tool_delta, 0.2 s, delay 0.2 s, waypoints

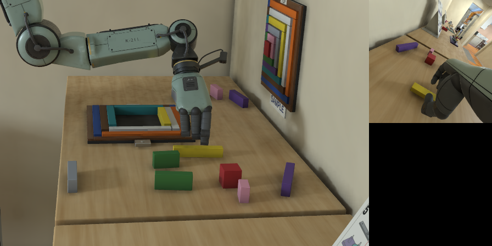R 65 512 1338, 12 99 1, 8 0 -100, 18, tips 22 30 128, 23 82 130, 8 52 89, -13 49 80. Base. Camera 542, 1 33 94, 100 -5 0

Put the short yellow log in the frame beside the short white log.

R500500500500500500501t500500500i501500500m500500500r500500500 B500500500
